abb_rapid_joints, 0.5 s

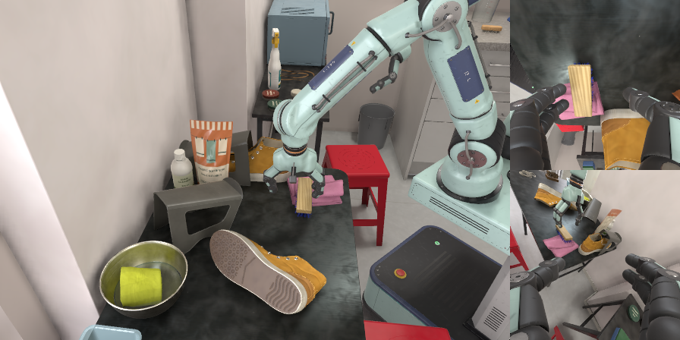R joints -41 21 -1 117 65 26 -53, 450 234 306, 18 84 -52, 88 10 46, 104, tips 0 -64 177, 15 62 178, -15 62 178. L joints 21 14 -42 108 2 61 138, 348 596 82, 17 -22 -96, 67 74 -5, 98, tips 0 61 176, 15 -59 178, -15 -59 178. Torso joints 373. Camera -258 1203 771, 64 -49 -59, -61 -79 0
T_ROB_R: MoveAbsJ [-40.8,21.3,-1.1,117.4,65.3,25.8,-53.2], vmax, fine, tool0;
T_ROB_R: g_MoveTo 104.1;
T_ROB_R: Set_thumb [0.0,-64.2,176.7];
T_ROB_R: Set_index [15.2,62.4,178.4];
T_ROB_R: Set_middle [-15.2,62.4,178.4];
T_ROB_L: MoveAbsJ [21.1,13.6,-41.9,108.2,2.1,60.7,138.4], vmax, fine, tool0;
T_ROB_L: g_MoveTo 97.7;
T_ROB_L: Set_thumb [0.0,60.9,176.4];
T_ROB_L: Set_index [15.2,-59.2,178.3];
T_ROB_L: Set_middle [-15.2,-59.4,178.3];
Set_torso [372.7];

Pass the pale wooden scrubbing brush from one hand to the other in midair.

T_ROB_R: MoveAbsJ [-40.7,21.2,-1.1,117.4,65.4,25.7,-53.3], vmax, fine, tool0;
T_ROB_R: g_MoveTo 104.5;
T_ROB_R: Set_thumb [0.0,-63.8,176.6];
T_ROB_R: Set_index [15.2,62.4,178.1];
T_ROB_R: Set_middle [-15.2,62.4,178.1];
T_ROB_L: MoveAbsJ [36.5,13.6,-40.4,109.7,13.0,73.1,111.9], vmax, fine, tool0;
T_ROB_L: Set_thumb [0.0,61.2,176.4];
T_ROB_L: Set_index [15.2,-59.5,178.3];
T_ROB_L: Set_middle [-15.2,-59.5,178.3];
